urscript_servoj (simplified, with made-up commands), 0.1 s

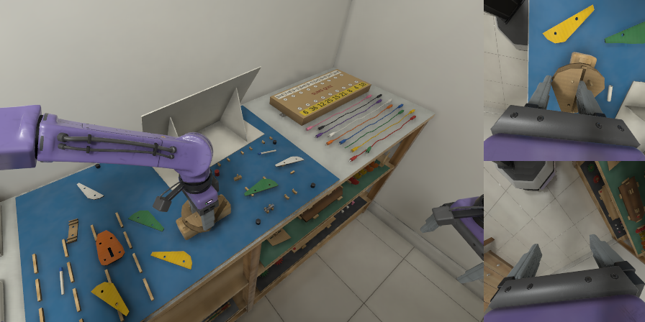R joints 147 103 44 128 39 132 -122, 360 -401 146, -1 0 -100, 97 22 -1, 94. L joints 124 31 49 111 -44 -76 34, 440 125 92, -6 1 -100, 76 65 -4, 49. Torso joints 725. Base. Camera 130 5 622, 69 4 -72, 6 -100 0
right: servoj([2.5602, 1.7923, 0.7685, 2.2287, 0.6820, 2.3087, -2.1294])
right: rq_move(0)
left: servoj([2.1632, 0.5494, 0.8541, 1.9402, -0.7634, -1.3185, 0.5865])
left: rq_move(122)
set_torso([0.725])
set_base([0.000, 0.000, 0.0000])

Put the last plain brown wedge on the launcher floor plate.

right: servoj([2.5605, 1.7916, 0.7677, 2.2277, 0.6826, 2.3077, -2.1293])
left: servoj([2.1516, 0.5462, 0.8494, 1.9396, -0.7803, -1.3033, 0.5862])
left: rq_move(146)
set_base([0.000, 0.000, -0.0003])
